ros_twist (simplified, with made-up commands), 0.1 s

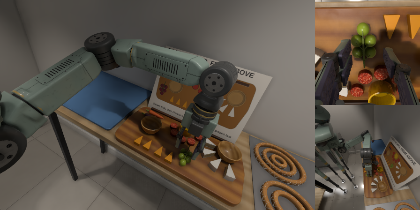R 390 -464 75, 0 0 -100, 35 94 0, 49. Base. Camera 83 -346 435, 81 1 -58, 13 -98 16

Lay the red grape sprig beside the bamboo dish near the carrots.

twist: {linear: {x: 0.105, y: 0.154, z: 0.051}, angular: {x: -0.01, y: -0.03, z: -0.42}}
gripper: {position: 0.049}
cmd_vel: {linear: {x: 0.000, y: 0.000}, angular: {z: 0.00}}
